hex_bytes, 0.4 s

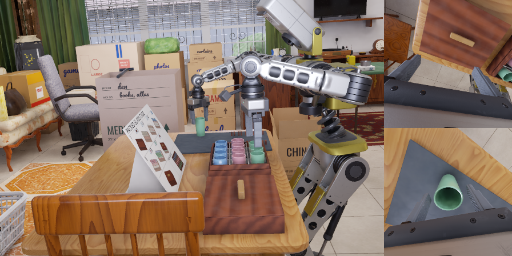R 8 506 2145, 0 100 0, 77 0 64, 76. L 158 342 1193, 0 100 0, -6 0 100, 110. Base. Camera 1354, -2 25 97, 100 6 0

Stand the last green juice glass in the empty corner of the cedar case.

7FF8078277F37FD7F44DF800800800800800800000800800800
